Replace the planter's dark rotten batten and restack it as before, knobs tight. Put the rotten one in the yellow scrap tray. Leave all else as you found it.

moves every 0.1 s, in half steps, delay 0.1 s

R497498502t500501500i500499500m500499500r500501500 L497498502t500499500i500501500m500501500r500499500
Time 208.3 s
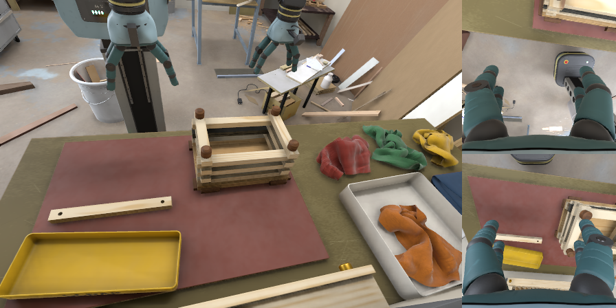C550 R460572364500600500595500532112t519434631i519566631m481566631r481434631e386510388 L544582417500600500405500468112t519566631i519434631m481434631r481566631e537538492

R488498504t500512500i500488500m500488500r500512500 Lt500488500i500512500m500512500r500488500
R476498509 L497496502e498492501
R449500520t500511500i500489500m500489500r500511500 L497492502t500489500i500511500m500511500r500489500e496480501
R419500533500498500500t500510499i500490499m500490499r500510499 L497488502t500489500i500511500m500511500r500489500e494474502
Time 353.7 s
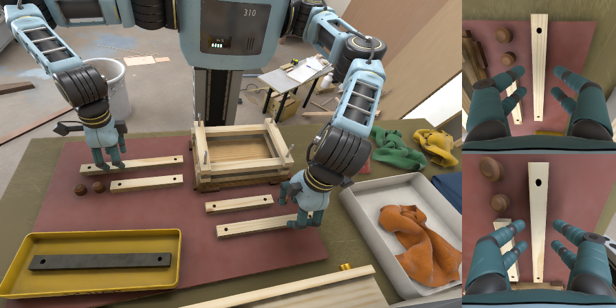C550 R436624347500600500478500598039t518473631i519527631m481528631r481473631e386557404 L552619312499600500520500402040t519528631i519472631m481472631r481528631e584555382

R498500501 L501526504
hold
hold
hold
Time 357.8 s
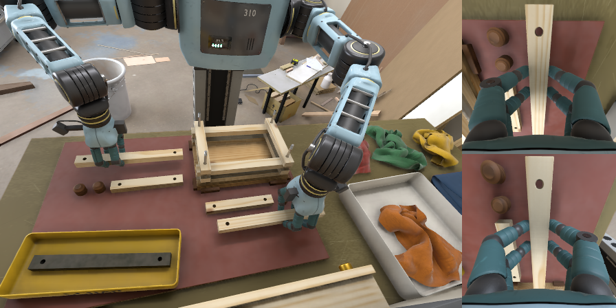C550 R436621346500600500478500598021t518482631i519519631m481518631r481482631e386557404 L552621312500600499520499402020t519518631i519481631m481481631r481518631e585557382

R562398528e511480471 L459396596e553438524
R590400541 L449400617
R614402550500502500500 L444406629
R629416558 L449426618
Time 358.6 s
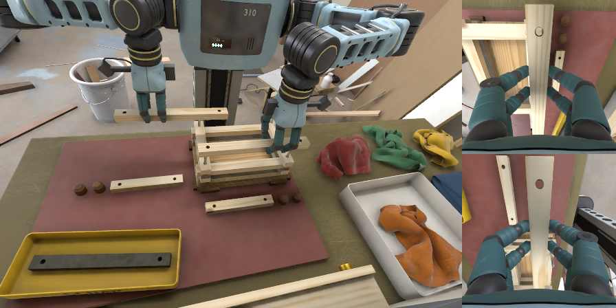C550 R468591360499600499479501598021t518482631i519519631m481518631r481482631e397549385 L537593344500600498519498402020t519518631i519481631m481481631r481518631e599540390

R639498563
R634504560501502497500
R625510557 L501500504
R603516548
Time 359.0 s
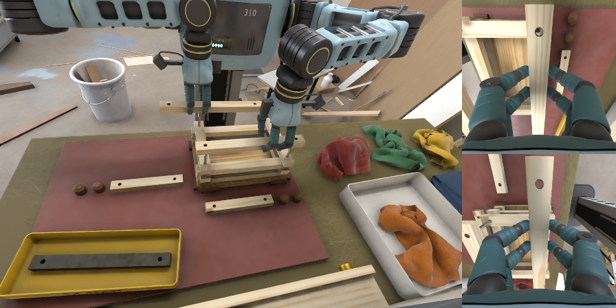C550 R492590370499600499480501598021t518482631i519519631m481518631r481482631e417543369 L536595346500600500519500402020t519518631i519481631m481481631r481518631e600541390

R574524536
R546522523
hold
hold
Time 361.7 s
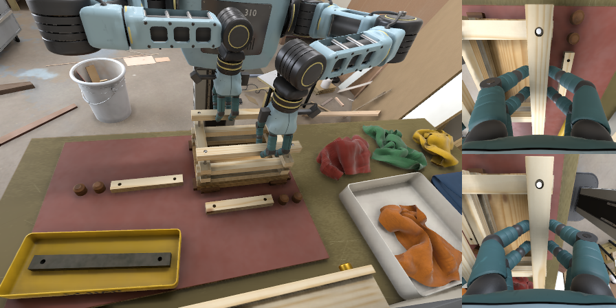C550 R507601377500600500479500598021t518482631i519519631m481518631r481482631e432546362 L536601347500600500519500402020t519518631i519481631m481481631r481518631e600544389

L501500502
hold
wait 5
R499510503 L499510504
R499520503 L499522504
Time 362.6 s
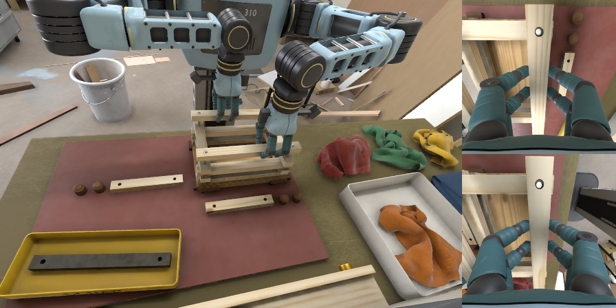C550 R507601377500600500479500598021t518482631i519519631m481518631r481482631e432546362 L536601347500600500519500402020t519518631i519481631m481481631r481518631e600544389

R499528503 L499530503
R501530502 L501530502
R501526502e504508499 L501524502
R501518502t500512496e502502499 L501518502
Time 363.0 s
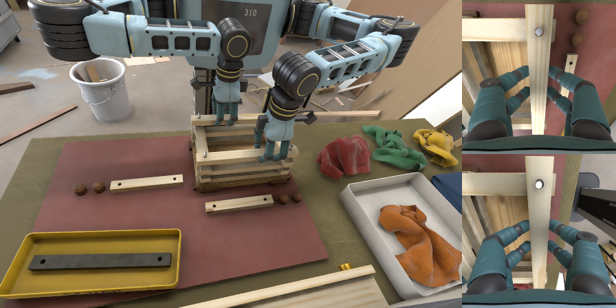C550 R507606377500600500479500598021t518482631i519519631m481518631r481482631e432548362 L536607347500600500519500402020t519518631i519481631m481481631r481518631e600546389

R499508503
hold
R499500503
hold
hold
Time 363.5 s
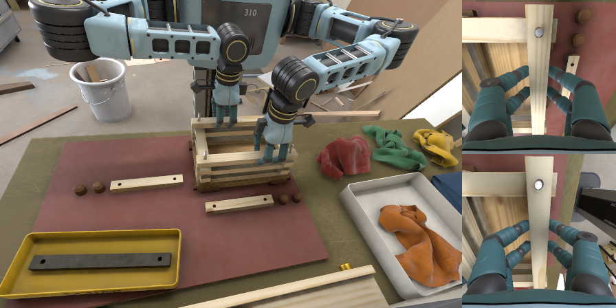C550 R507608377500600500479500598021t518482631i519519631m481518631r481482631e432549362 L536608347499600500519500402020t519518631i519481631m481481631r481518631e600547389

Rt500506498i500488496m500489496r500510496 Lt500494498i500511496m500511496r500490496
Rt500501500i500501500m500500501r500499500 Lt501500500i500499500m500501500r500500499
Rt500498500i500502500m500502500r500498500 Lt500502500i500498500m500498500r500502500
Rt500496500i500504500m500504500r500496500 Lt500504500i500496500m500496500r500504500
Rt500492500i500508500m500508499r500492500 Lt499508500i500493500m500492500r500508500
Rt500492500m500508500r500492500 Lt500508500i500493500m500492500r500508500
Rt500495500i500505500m500505500r500495500 Lt500505500i500495500m500495500r500506500
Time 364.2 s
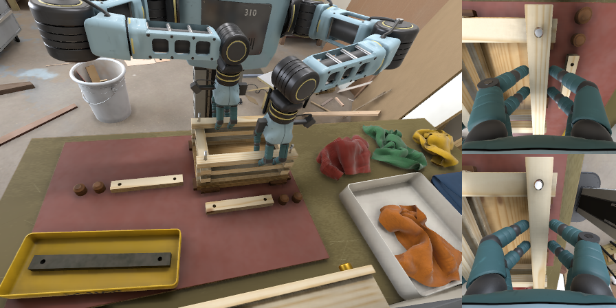C550 R507608377500600500479500598030t518477631i519523631m481522631r481477631e432549362 L536608347499600500519500402029t519522631i519477631m481477631r481522631e600547389

Lr500502500
hold
hold
R501492502 L499492503
R501480502 L498478501
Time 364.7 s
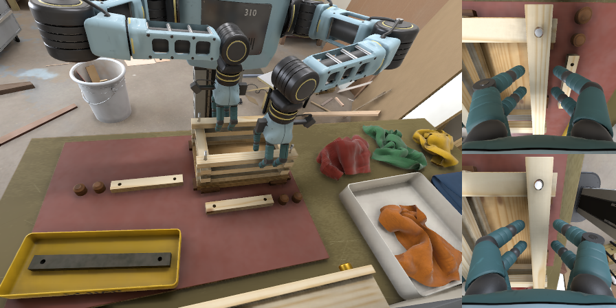C550 R507608377500600500479500598039t518472631i519528631m481527631r481472631e432549362 L536608347499600500519500402039t519527631i519472631m481472631r481528631e600547389

R497460499 L493458492
R492436496 L485438475
R477426482 L470440449
R457426466 L454462421
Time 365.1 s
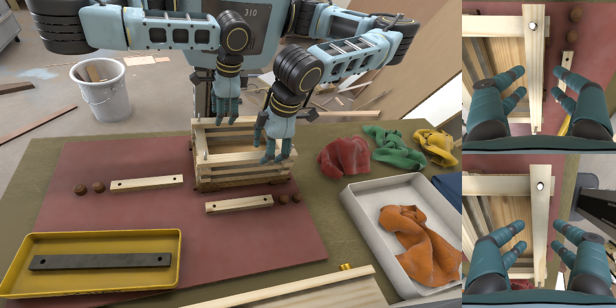C550 R506600376500600500479500598039t518472631i519528631m481527631r481472631e432546362 L535601344499600500520500402039t519527631i519472631m481472631r481528631e599545388

R435446446 L445504407
R415476430 L445544407
R403510419 L455572424
R397540414 L471586451
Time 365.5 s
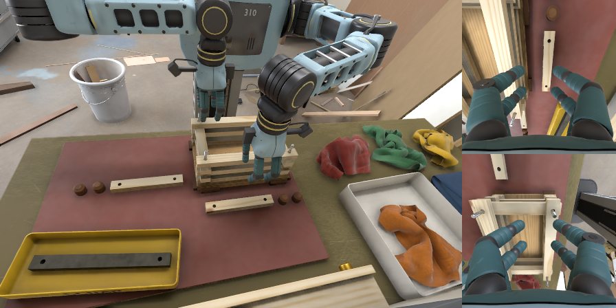C550 R494592366500600500479500598039t518472631i519528631m481527631r481472631e421544367 L526602328499600501519501402039t519527631i519472631m481472631r481528631e583545382

R397562414 L485590475
R397578414499502503500 L497590491
R399586414 L501578497
R400590416 L503558501
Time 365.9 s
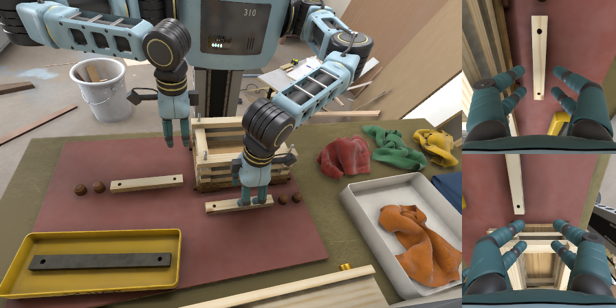C550 R476603350500600501480499598039t518472631i519528631m481527631r481472631e406551376 L523618323500600500520500402039t519527631i519472631m481472631r481528631e574553380

R411588424e468526530 L501534502
R428584442e481518519 L501516504
R451572462
R474554479
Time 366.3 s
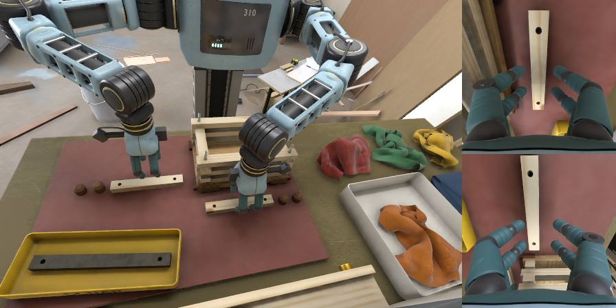C550 R461618337500600501480499598039t518472631i519528631m481527631r481472631e400556381 L523624323500600500519500402039t519527631i519472631m481472631r481528631e573557380

R491532492
R499514498
hold
hold
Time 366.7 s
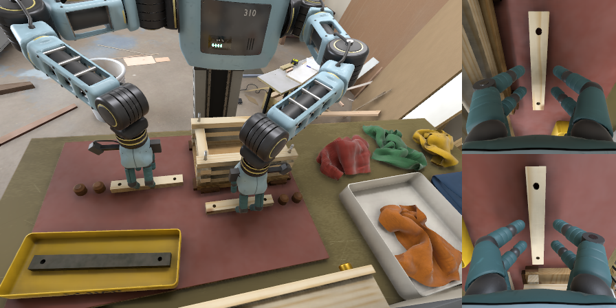C550 R459624335500600500480500598039t518472631i519528631m481527631r481472631e399558382 L523624323499600500519500402039t519527631i519472631m481472631r481528631e574557380

hold
hold
hold
R503498503
hold
hold
R503498501
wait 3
R503506501t500502499i500496499m500496499r500503499 L503504501t500498500i500504500m500504500r500497500
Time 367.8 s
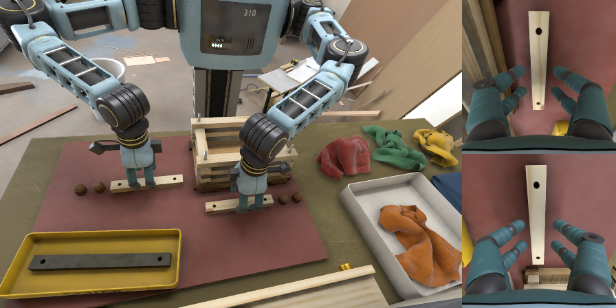C550 R459624335500600500480500598039t518472631i519528631m481527631r481472631e399558382 L523624323499600500519500402039t519527631i519472631m481472631r481528631e574557380

R504512499t500507498i500489497m500489497r500510498 L503512501t500494499i500511498m500511498r500490498
R504526499t500503500i500495499m500495499r500504500 L503526501t500497500i500505499m500505499r500495499
R504534499t500507499i500489497m500489497r500511498 L501536502t500500501i500499500m500499500r500501500
R503532501t500497501i500504501m500505501r500496501 L501534504t500502501r500504501
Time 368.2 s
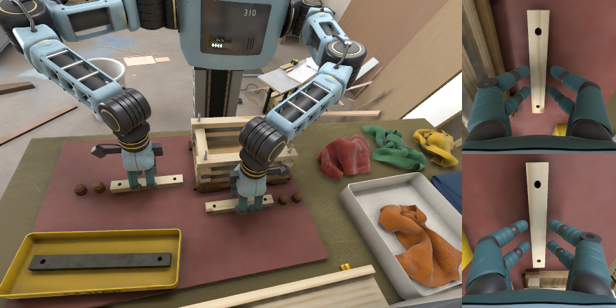C550 R459627335500600500480500598028t518477630i519521630m481520630r481478630e400558381 L523627322500600500520500402029t519524630i519479630m481479630r481522630e573558380

R501524504t500497501m500506502 L501526504
R501514504i500508502m500508502
Ri500504501
Rm500502500
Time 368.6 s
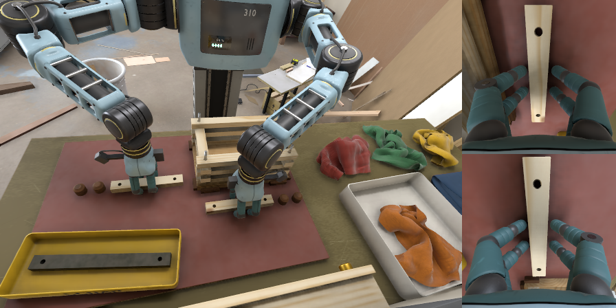C550 R459632335500600500480500598034t518475631i519525631m481525631r481475631e400560381 L523631323500600500519500402034t519525631i519475631m481475631r481525631e572561380

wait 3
Rt500506500i500495500m500495500r500505500 Lt500494500i500505500m500505500r500494500
Rt500511500i500489500m500489500r500511500 Lt500498500i500502500m500501500r500498500
Rm500489500 Lt500494498i500509498m500509498r500491498
Rt500504499i500494499m500494499r500505499 Lt500494500i500504500m500504500r500495500
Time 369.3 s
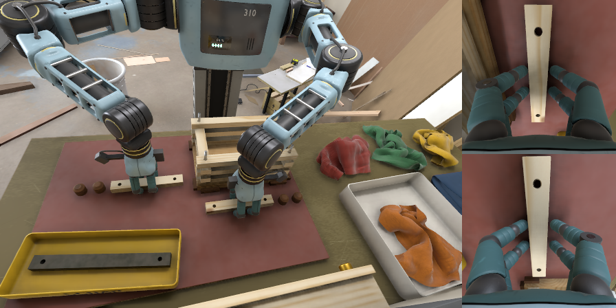C550 R459632335500600500480500598027t518479631i519522631m481523631r481478631e400560381 L523631323499600500519500402029t519522631i519477631m481477631r481522631e572561380

Rt500507497i500487495m500488496r500511496 Lt500495500i500504500
Rt500513494i500479491m500481492r500519492 Lt500499500i500501500m500501500r500499500
Rm500481492r500519492 Lt500496498i500511497m500510497r500491497
Lt500491496i500519493m500518493r500483493
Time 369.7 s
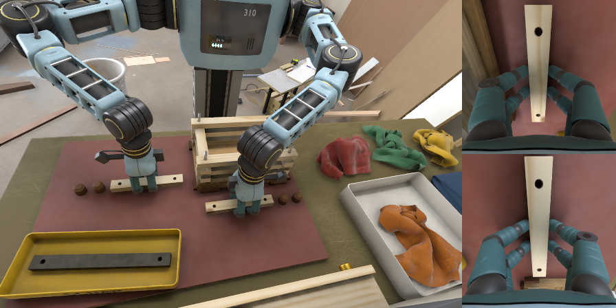C550 R459632335500600500480500598021t518482631i519519631m481519631r481481631e400560381 L523631323499600500519500402024t519519631i519479631m481479631r481519631e572561380

Lt500488495i500521492m500520492r500481492
Li500519492
R501496502
R501484502 L503486503
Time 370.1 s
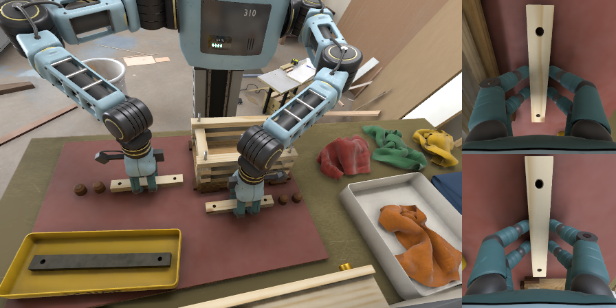C550 R459632335500600500480500598021t518482630i519519631m481519631r481482630e400560381 L523631323499600500519500402021t519518630i519481630m481481630r481518630e572561380

R501470502 L503468503
R503444503500498500500 L501440504
R506422504500494500500 L501418504
R517408513500478500500 L501404504
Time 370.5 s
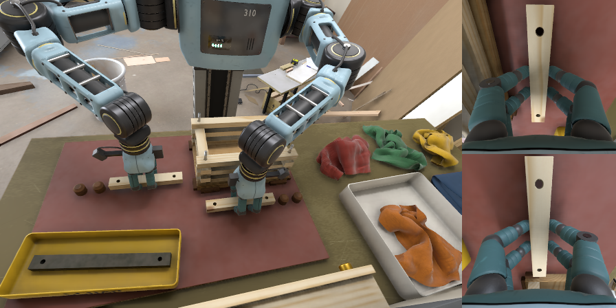C550 R459627335500600500480500598021t518482630i519519631m481519631r481482630e400559381 L523627323499600500519500402021t519518630i519481630m481481630r481518630e574559380

R535402522500458500500 L504398507500504500500
R559402537500428500500 L514396523500520500500
R577402548500402500500e530466471 L527396542500540500500
R589402558501384502500e544460462 L545400571500570500500e577446522
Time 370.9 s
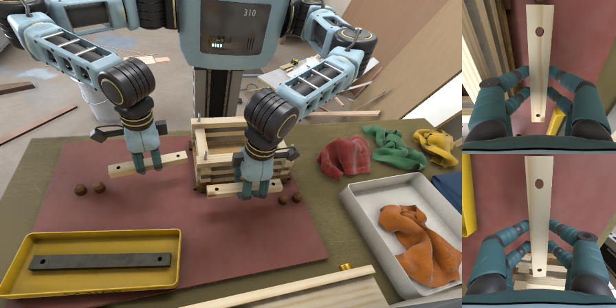C550 R464611338500600500458500591021t518482630i519519631m481519631r481482630e401554380 L523609324499600499516499401021t519518630i519481630m481481630r481518630e576550380

R594406561501378502500e553460457 L561408598502596499500e599450536
R597424562503376501500e561470454 L571430617502616499500
R594446561502378499500e564476457 L576454626501626497500
R584476554502392499500 L577478628501630497500
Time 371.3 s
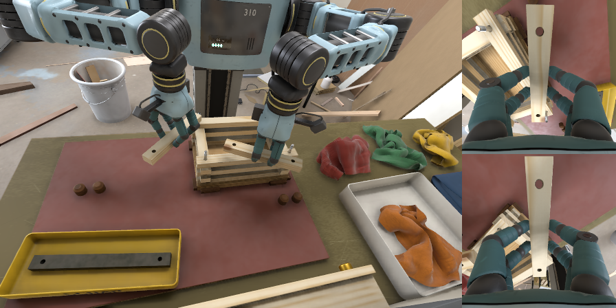C550 R480594348499600499409500541021t518482630i519519631m481519631r481482630e409548373 L532593338499600499465499406021t519518630i519481630m481481630r481518630e593541386

R565500543502414499500 L574494625501626497500
R541516528502444499500 L564504607504610499500
R522522516499470498500 L550514586504588499500
R507516508 L532522557504558499500
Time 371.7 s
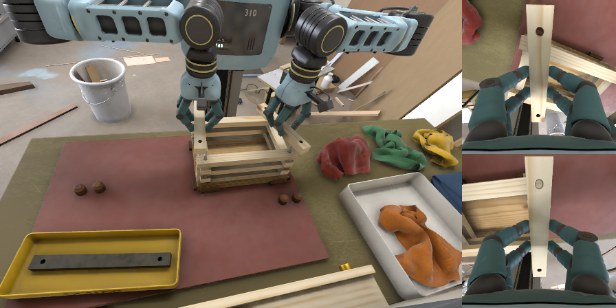C550 R493592355499600500401499485021t518482630i519519631m481519631r481482630e418546368 L545591359499600498411499455020t519518630i519481630m481481630r481518630e612543398

R501508504 L515526531502532499500
L504520513
hold
hold
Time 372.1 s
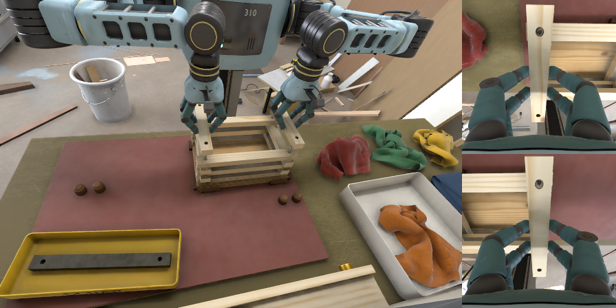C550 R494595356500600499402500480021t518482630i519519631m481519631r481482630e419547367 L550594367499600499402499480020t519518630i519481630m481481630r481518630e617546403

L499500504502500499500
hold
hold
hold
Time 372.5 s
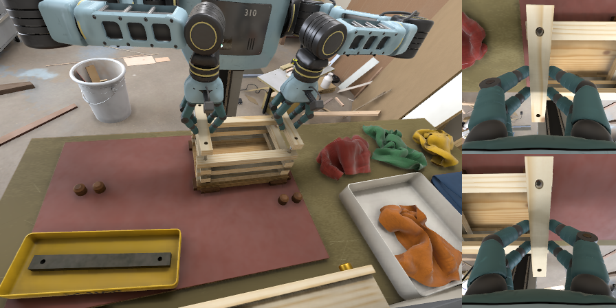C550 R494595356500600500402500480021t518482630i519519631m481519631r481482630e419547367 L550595367500600500402500481020t519518630i519481630m481481630r481518630e617546403

R498500501
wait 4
R499500503 L500500500
R500502500500498500500 L500502500
R500508500 L498506501498498501500
R501510502 L498510501
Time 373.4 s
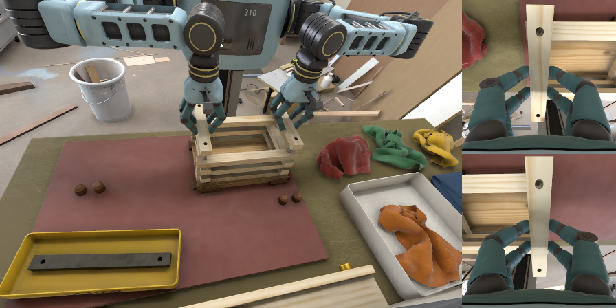C550 R494595356500600500402500480021t518482630i519519631m481519631r481482630e418548367 L550595367500600500402500481020t519518630i519481630m481481630r481518630e617546402

R499512503 L501512502
R499512503 L501512502500500500500
R499512503 L499512503
R501512502 L499512503
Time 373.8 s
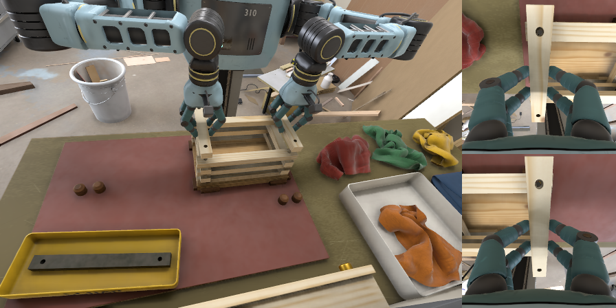C550 R493597356500600500402500480021t518482630i519519631m481519631r481482630e418549367 L550597367500600499402499480020t519518630i519481630m481481630r481518630e617547402

R501512502 L499512503
R501512502 L501512502
R499512503t500511496i500480491m500481492 L501512502
R499512503 L501512502
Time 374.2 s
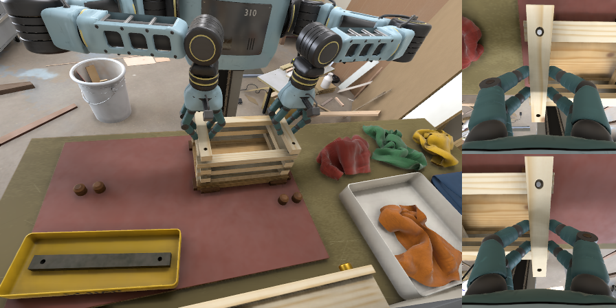C550 R494600356500600500402500480021t518482630i519519631m481519631r481482630e418550367 L549600367499600500402499480020t519518630i519481630m481481630r481518630e617548402

R499512503 L499512503
R501512502 L499512503
R501512502 L499512503
R499512503 L501510502
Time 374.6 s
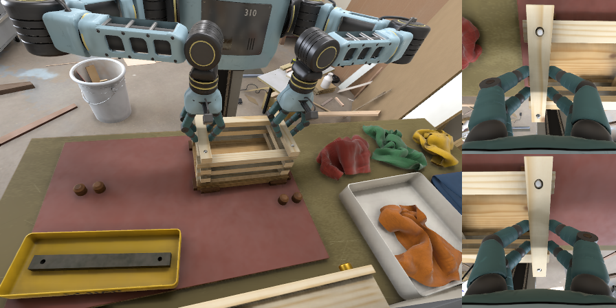C550 R494602356500600500402500480021t518482631i519518631m481518631r481482630e418551367 L549602367500600500402499480020t519518630i519481630m481481630r481518630e617549402

R499508503 L501506502
hold
L499500503
hold
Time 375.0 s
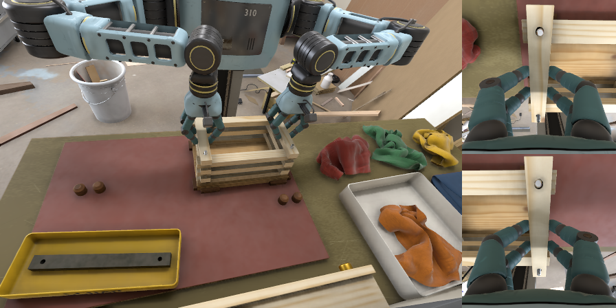C550 R494604356500600500402500480021t518482631i519518631m481518631r481482630e418551367 L549604367499600500402499480021t519518630i519481630m481481630r481518630e618550402

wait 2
Rt500509497i500485494m500486494r500514495 Lt500492497i500515494m500514495r500486495
Rt500503499i500495498m500495498r500505498 Lt500497499i500505498m500505498r500495498
Rt500499500i500501500m500501500r500499500 Lt500501500i500499500m500499500r500501500
Rt500497500i500503500m500503500r500497500 Lt500503500i500497500m500497500r500503500
Rt500495500i500505500m500505500r500495500 Lt500505500i500495500m500495500r500505500
Rt500490500i500509500m500509500r500490500 Lt500509500i500491500m500491500r500509500
Rt500492500r500492500 Lt500507501m500493501
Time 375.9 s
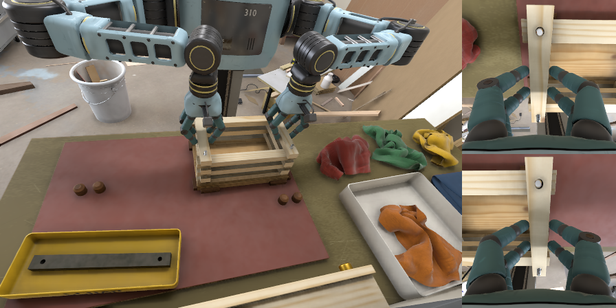C550 R494604356500600500402500480029t518478631i519523631m481522631r481478631e418551367 L549604367499600500402499480029t519523630i519478630m481477630r481522630e617550402

Ri500505500 Lr500506501
Rm500502500
hold
Li500500501
hold
R501496502 L501496502
R501486502 L500484500500498500500
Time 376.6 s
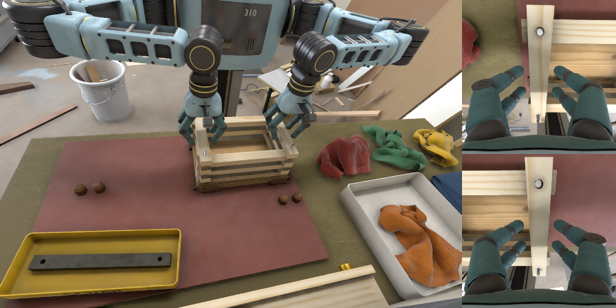C550 R494604356500600500402500480042t518471631i519529631m481529631r481471631e418551367 L549604367499600500402499480042t519529631i519471631m481471631r481529631e617550402

R496472501500502500500 L500470494500490500500
R484456497500510500500 L499454479500470500500e489472493
R467446490500520500500 L500446462500444500500
R439456476500534500500 L498456439500414500500
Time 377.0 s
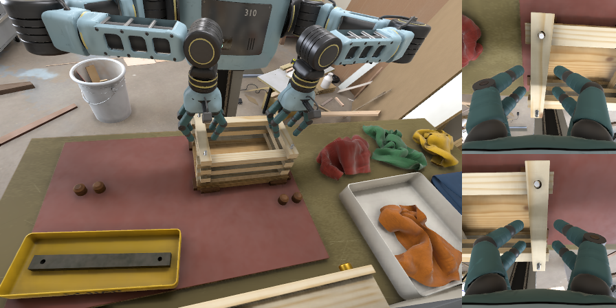C550 R493600356500600500402500481042t518471631i519529631m481529631r481471631e417550368 L550599365499600500404499473041t519529631i519471631m481471631r481529631e617548402

R413478466500550500500 L498474425500392500500
R388508457501562502500 L496490415500380500500
R376530453501570502500 L497496410500374500500
R371554451501574502500e426518569 L499498410500372500500
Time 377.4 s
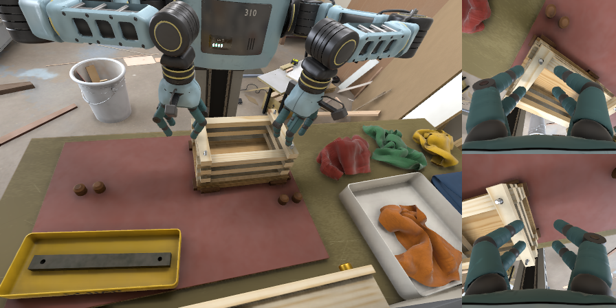C550 R479595350500600500400500508042t518471631i519529631m481529631r481471631e407549375 L549593353499600500435500424041t519529631i519471631m481471631r481529631e612544397

R369572451500576500500 L499502410497372499500
R370586451498576501500 L500514411497374499500
R370590453499576503500 L499530416497380499500
R379588454499570503500 L502554430498400501500
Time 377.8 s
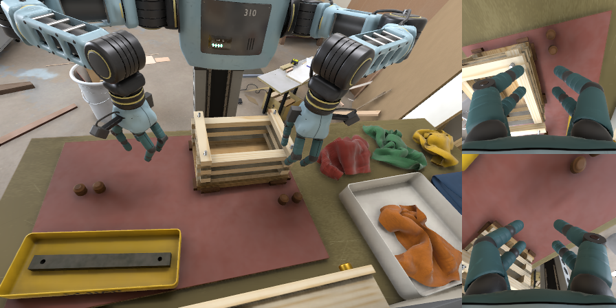C550 R456606341501600500414500552042t518471631i519529631m481529631r481471631e395553387 L549594336500600500508501400041t519529631i519471631m481471631r481529631e603543391

R394582460499562503500 L503574446498424501500
R420562470499546503500 L502588470498454501500e478532484
R447542482499532503500 L502594487
R474522492 L502592499
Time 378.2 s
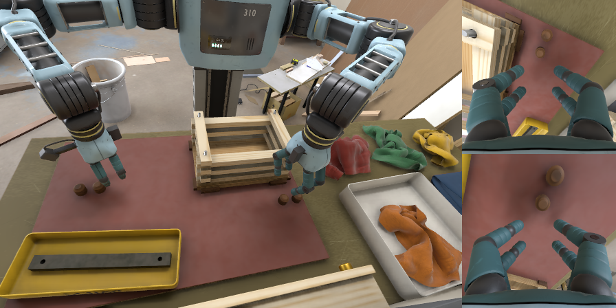C550 R437621333500600501440500580042t518471631i519529631m481529631r481471631e391557394 L549605325499600501556501417041t519529631i519471631m481471631r481529631e596548386

R490508497 L503584501
L501566504
L501544504
L501522504
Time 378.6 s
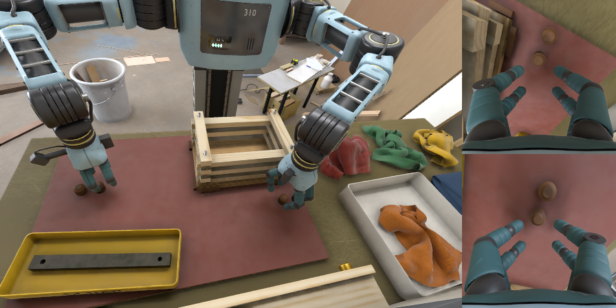C550 R433624332500600500446500584042t518471631i519529631m481529631r481471631e390558394 L549620325499600500558501419041t519529631i519471631m481471631r481529631e595554386

hold
hold
L501500502
hold
hold
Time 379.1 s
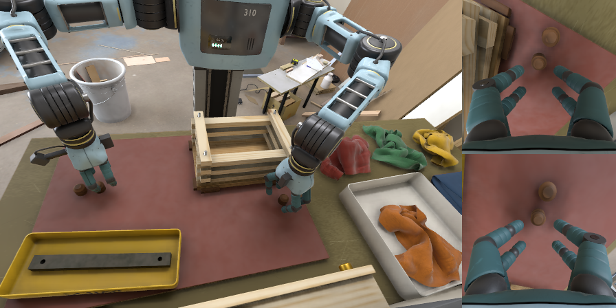C550 R433624332500600500446500584042t518471631i519529631m481529631r481471631e390558394 L549623325499600500558500418041t519529631i519471631m481471631r481529631e595555385

hold
hold
R503498503
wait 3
R503504503t500504500i500497500m500497500r500504500 L505504503i500501500m500501500r500499500
R503512503t500503499i500494499m500495499r500505499 L508512504t500496499i500507499m500507499r500493499
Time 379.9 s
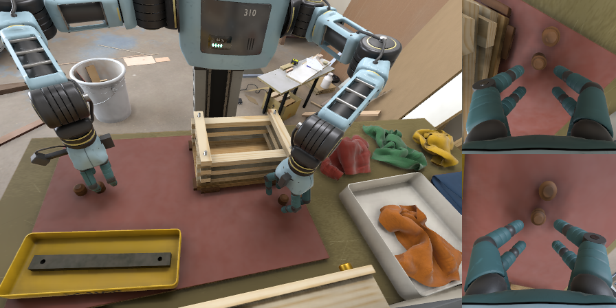C550 R434624332500600500446500584042t518471631i519529631m481529631r481471631e390558394 L549624325499600500558500418041t519529631i519471631m481471631r481529631e595555385

R503526503t500503500i500497500m500497500r500503500 L508526504t500497500i500503500m500503500r500496500
R503534501t500504500i500493499m500493499r500506499 L506534504t500494499i500509498m500508498r500492498
R501532502t500499501i500500501m500501501r500499501 L503532503t500500501i500501500m500500501r500499500
R501524502t500505500i500492499m500492499r500508499 L501524504i500499500m500499500r500501500
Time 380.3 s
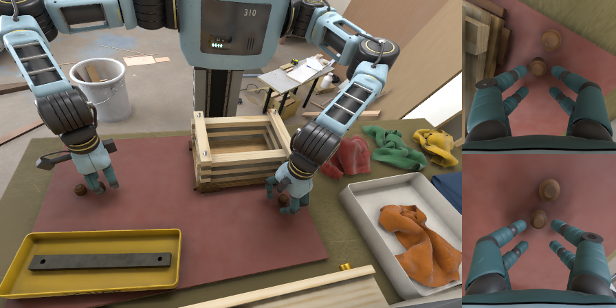C550 R434628332500600500446499584032t518475631i519524630m481524630r481476630e391558394 L550628325499600500558500418031t519524631i519477631m481477630r481524630e595557386

Rt500499501i500503501m500502501r500498501 L501512504m500497501
L501506504
Rt500498500
Lt500500499
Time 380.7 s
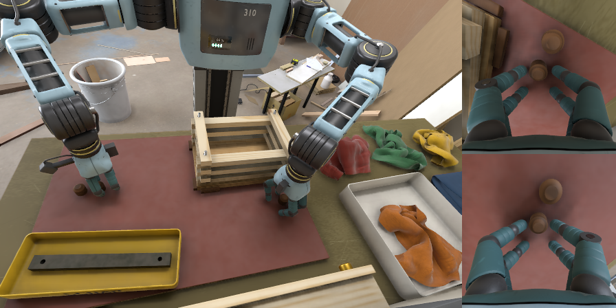C550 R434631332500600500446500584033t518475631i519524631m481524631r481476631e391559393 L550631325499600500558500418035t519526632i519475631m481475631r481525631e595559386

Ri500501500
Rt500506500i500493500m500494500r500506500 Lt500493499i500506500m500506500r500495500
Rt500502500i500497500m500498500r500502500 Lt500497500i500502500m500502500r500499500
Rt500506499i500490498m500490498r500509498 Lt500495499i500509498m500509498r500492498
Rt500505500i500494500m500495500r500505500 Lt500496500i500505500m500505500r500496500
